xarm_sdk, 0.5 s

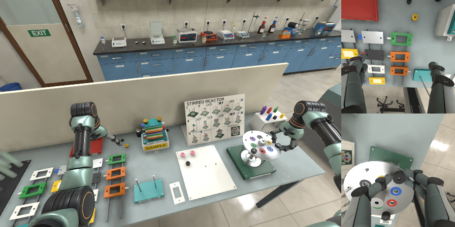R 432 -655 192, 0 0 -100, -95 -33 0, 25, tips 0 -21 145, 12 20 146, -12 21 146. L 603 217 203, 0 0 -100, 0 -100 0, 126, tips 0 75 145, 12 -74 147, -12 -74 147. Base. Head -12 42. Camera 136 -20 795, 72 -16 -67, -21 -98 0
right.set_servo_cartesian([432.4, -654.6, 191.6, 180.0, 0.2, -71.0])
right.set_gripper_position(165)
right.move_thumb(0.0, -21.2, 144.7)
right.move_index(11.5, 20.1, 146.2)
right.move_middle(-11.5, 20.7, 146.3)
left.set_servo_cartesian([603.0, 217.4, 202.7, 179.9, -0.2, 0.0])
left.set_gripper_position(850)
left.move_thumb(0.0, 75.1, 145.4)
left.move_index(11.5, -74.1, 146.5)
left.move_middle(-11.5, -74.1, 146.5)
base.move(0.0, 0.0, 0.0)
head.move(-12.4, 42.2)

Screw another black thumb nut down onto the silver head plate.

right.set_servo_cartesian([430.3, -652.3, 191.4, 180.2, 0.2, -4.5])
right.set_gripper_position(204)
right.move_thumb(0.0, -24.2, 144.7)
right.move_index(11.5, 23.5, 146.2)
right.move_middle(-11.5, 22.9, 146.4)
left.set_servo_cartesian([602.9, 217.5, 202.7, 179.9, -0.2, 0.0])
base.move(0.0, -0.2, 0.0)
